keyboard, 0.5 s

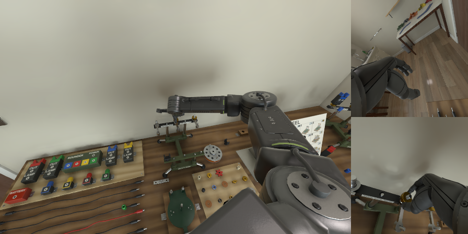R 5 516 530, 0 100 0, 17 0 99, 12, tips 12 22 104, 13 56 105, 5 38 53, -8 35 48, -18 35 43. L -800 431 -72, 0 100 -1, 82 0 57, 44, tips 12 -11 105, 20 -67 105, 6 -68 105, -8 -34 55, -18 -33 50. Base. Head -30 43. Camera 1541, 0 68 73, 100 0 0

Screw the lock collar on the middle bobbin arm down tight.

R> f1 q21 z2 thumb -4 -18 5 index -2 18 5
